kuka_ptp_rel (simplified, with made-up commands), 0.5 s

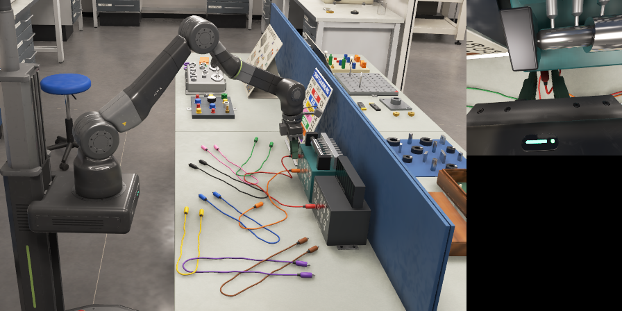R joints -25 56 59 -3 58 22, 693 214 948, 12 1 -99, 7 -100 0, 24. Torso joints 507. Base. Camera 420 -1662 1786, 3 91 -41, 100 -2 3

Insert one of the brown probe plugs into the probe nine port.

PTP_REL {A1 4.61, A2 -5.73, A3 7.00, A4 1.04, A5 -1.92, A6 -9.96}
